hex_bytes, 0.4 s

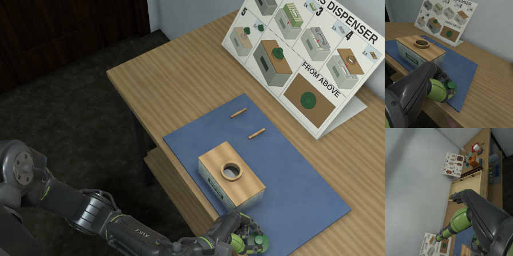R 72 513 93, 60 4 80, 74 34 -58, 96, tips 15 -12 123, 21 106 124, 4 106 125, -13 107 122, -28 104 102. L 143 923 314, 78 62 -8, -11 1 -99, 7, tips 15 -31 124, 16 -62 125, 6 -44 72, -10 -40 63, -21 -39 57. Base. Camera 1741, 0 83 55, 100 0 0

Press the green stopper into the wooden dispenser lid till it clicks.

800800800800800800000800800800800800800800800800800800800800800800A017B563A769802853FFF8057F18008008107FE8017FC7D08018017D07FB7FF7EB800800800
